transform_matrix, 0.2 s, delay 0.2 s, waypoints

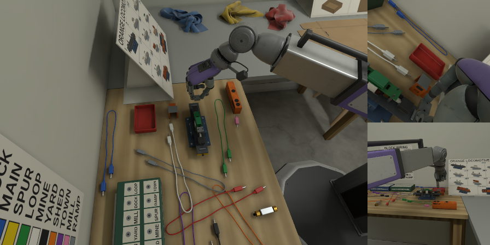R 690 -323 94, 0 0 -100, 100 -2 0, 0, tips 15 34 121, 15 64 122, 7 33 79, -8 29 71, -16 31 61. Base. Camera 804 128 625, -8 -55 -83, -99 14 0
matrix: 0.019 1.000 0.001 0.690 1.000 -0.019 -0.002 -0.323 -0.002 0.001 -1.000 0.094; gripper: 0.000; thumb: 0.015 0.034 0.121; index: 0.015 0.064 0.122; middle: 0.007 0.033 0.079; ring: -0.008 0.029 0.071; little: -0.016 0.031 0.061
base: 0.000 0.000 0.000

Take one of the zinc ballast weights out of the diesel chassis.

matrix: 0.019 1.000 0.000 0.680 1.000 -0.019 -0.003 -0.371 -0.003 0.000 -1.000 0.046; thumb: 0.016 0.042 0.118; index: 0.016 0.055 0.120; middle: 0.007 0.032 0.072; ring: -0.008 0.028 0.065; little: -0.016 0.031 0.057
